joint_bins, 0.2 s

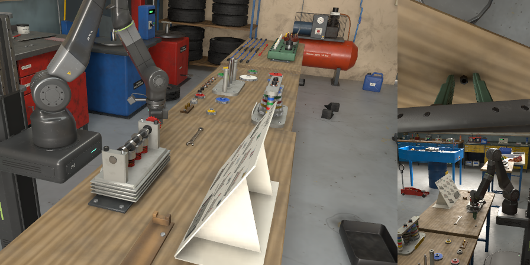R joints -43 37 115 0 28 17, 357 186 834, 0 0 -100, -43 90 0, 32. Torso joints 445. Base. Camera 840 -980 1400, -24 89 -40, 96 28 5

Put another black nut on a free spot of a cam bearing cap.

128 128 127 128 129 128 1 128 128 128 128
